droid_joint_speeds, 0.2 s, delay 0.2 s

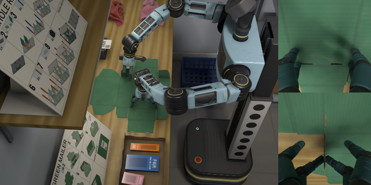R joints 96 15 -116 64 -79 65 137, 591 -96 848, 12 0 -99, -1 100 0, 86, tips 19 -51 131, 19 51 131, -19 7 125, -19 -7 125. L joints 95 26 -117 90 95 -66 62, 484 101 814, 0 0 -100, -100 0 0, 112, tips 19 66 132, 19 -66 131, -19 -66 131, -19 66 131. Torso joints 659. Base. Camera 372 1148 2235, 8 -62 -78, -100 -9 -3

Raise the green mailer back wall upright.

[0.10, 0.10, 0.05, 0.21, 0.11, 0.16, 0.04, 0.23, 0.000, 0.000, 0.000, 0.000, 0.000, 0.000, 0.000, 0.000, 0.000, 0.000, 0.000, 0.000, 0.00, 0.00, 0.00, 0.00, 0.00, 0.00, 0.00, 0.10, 0.000, 0.000, 0.000, 0.000, 0.000, 0.000, 0.000, 0.000, 0.000, 0.000, 0.000, 0.000, 0.000, 0.000, 0.000, 0.00]
